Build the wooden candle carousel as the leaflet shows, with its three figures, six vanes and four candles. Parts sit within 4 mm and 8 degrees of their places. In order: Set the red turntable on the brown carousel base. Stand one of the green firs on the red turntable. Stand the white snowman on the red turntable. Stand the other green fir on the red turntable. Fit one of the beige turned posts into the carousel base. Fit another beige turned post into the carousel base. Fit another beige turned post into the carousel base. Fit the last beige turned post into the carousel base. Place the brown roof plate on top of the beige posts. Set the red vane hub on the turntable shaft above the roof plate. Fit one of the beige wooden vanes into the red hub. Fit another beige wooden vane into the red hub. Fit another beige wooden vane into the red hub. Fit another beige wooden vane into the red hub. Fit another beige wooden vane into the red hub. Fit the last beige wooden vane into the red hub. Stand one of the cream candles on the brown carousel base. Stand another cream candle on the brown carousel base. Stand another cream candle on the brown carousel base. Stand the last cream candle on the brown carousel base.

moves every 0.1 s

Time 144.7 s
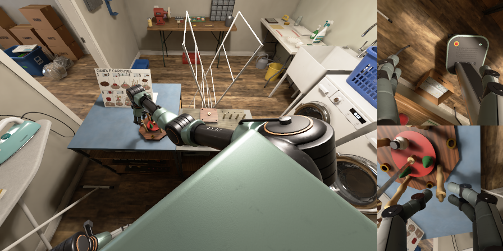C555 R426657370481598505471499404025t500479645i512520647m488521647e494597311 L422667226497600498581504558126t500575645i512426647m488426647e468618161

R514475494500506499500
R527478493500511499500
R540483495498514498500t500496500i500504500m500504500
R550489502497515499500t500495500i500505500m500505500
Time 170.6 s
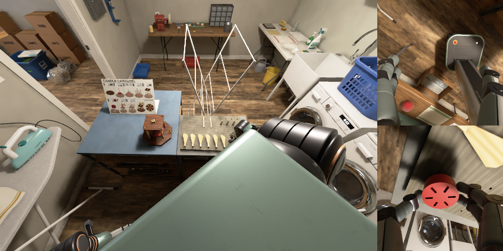C555 R587703354520597512448500585051t500466645i512533646m488534647e603598290 L421667226496600498581504558126t500575645i512426647m488426647e467618162

R475491505498490500500
R465488506498486500500
R458486508498484501500
R455485509497483501500
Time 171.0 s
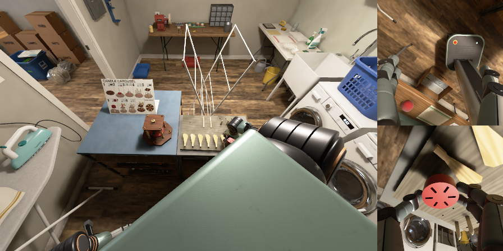C555 R573698357517598513433502574051t500466645i512533646m488534647e600602291 L421667226496600498581504558126t500575645i512426647m488426647e467618162

R453484509497482501500
R453484508498482502500
R451484509499482502500
R452484509499482502500
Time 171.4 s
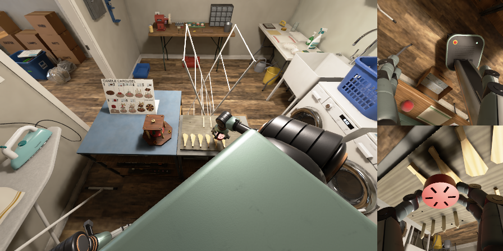C555 R553692361511598514415502553051t500466645i512533646m488534647e590610292 L421667226496600498581504558126t500575645i512426647m488426647e467618162

R451484509499482502500
R451484508499482502500
R452484508499482503500
R452483509499482503500
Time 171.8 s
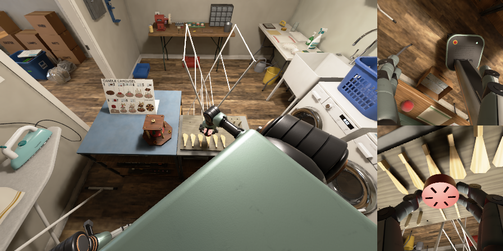C555 R531685366504599514404500527051t500466645i512533646m488534647e576618294 L421667226496600498581504558126t500575645i512426647m488426647e467618162

R452483509500482502500
R451483508500482502500
R450483508500482503500
R451483508500482503500
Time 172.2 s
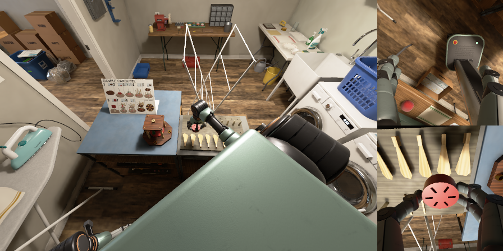C555 R510678370496599514400496500051t500466645i512533646m488534647e559623298 L421667226496600498581504558126t500575645i512426647m488426647e467618162

R452483507501482502500
R453483507501482502500
R452482507501482502500
R452482508502482502500
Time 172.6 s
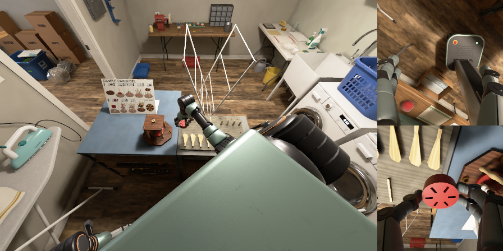C555 R489671374490599513404493473051t500466645i512533646m488534647e540623302 L421667226496600498581504558126t500575645i512426647m488426647e467618162

R455483507502482501500
R454483507502482501500
R455484506502482501500
R456484506503482501500
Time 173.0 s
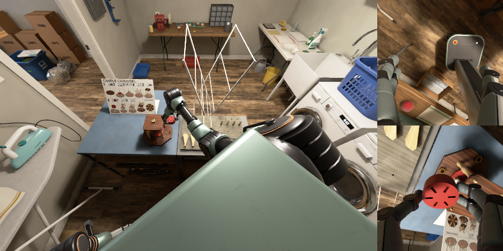C555 R469665377485598512415493448051t500466645i512533646m488534647e523618306 L421667226496600498581504558126t500575645i512426647m488426647e468618162

R457484506503482501500
R458485506503482501500
R460487505504482501500
R462489505505482501500
